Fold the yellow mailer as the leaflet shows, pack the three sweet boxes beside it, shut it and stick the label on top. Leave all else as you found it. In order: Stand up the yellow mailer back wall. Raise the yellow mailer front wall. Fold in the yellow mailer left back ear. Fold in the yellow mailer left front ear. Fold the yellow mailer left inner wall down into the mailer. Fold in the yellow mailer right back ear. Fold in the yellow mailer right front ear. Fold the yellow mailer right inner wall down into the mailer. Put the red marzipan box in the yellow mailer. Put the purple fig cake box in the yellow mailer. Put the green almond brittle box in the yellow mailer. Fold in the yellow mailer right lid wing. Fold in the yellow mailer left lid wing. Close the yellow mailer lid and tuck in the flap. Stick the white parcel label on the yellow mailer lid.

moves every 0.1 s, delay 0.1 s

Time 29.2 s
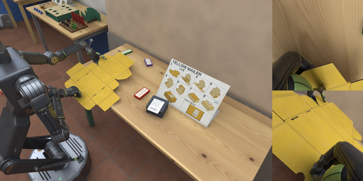C544 R384757503519595524560469574000t515541623i522551626m504550625r488551622l472553610e385738402 L428741595593514466506403476001t515465625i521449625m504449625r487448622l472446609e338700545

Lt501492497i499506497m500501498
Lt501487495i499508496m500502498r501503498l501502499
Lt501486495r501503499l501502499
Li500507498m500502500
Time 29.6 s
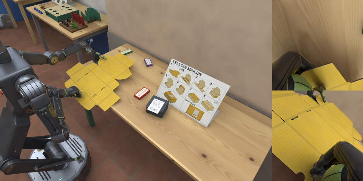C544 R384757503519595524560469574000t515541623i522551626m504550625r488551622l472553610e385738402 L428741595593514466506403476000t515464624i521450625m504449624r487450622l472449609e338700545

L500498500r500502499l500501500
Lm500502499r500503499
Rt500503500 L499497500
hold
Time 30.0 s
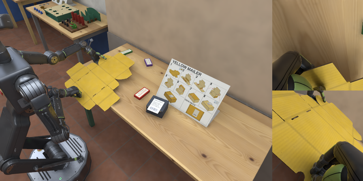C544 R384757503519595524560469574000t515541623i522551626m504550625r488551622l472553610e385738402 L428741596593514466506403476000t515464624i521450625m504450624r487450622l472449609e338700545

R499499499t501503500i499497499 L499498500
L499498500
hold
Ri500497499 L499498500
L499498500
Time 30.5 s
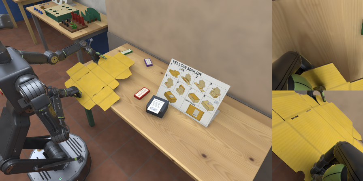C544 R384757503519595524560469574000t515542624i521551626m504550625r488551622l472553610e385738402 L428741596593514466506403476000t515464624i521450625m504450624r487451622l472449609e338700545

L499497500
hold
L499498500
hold
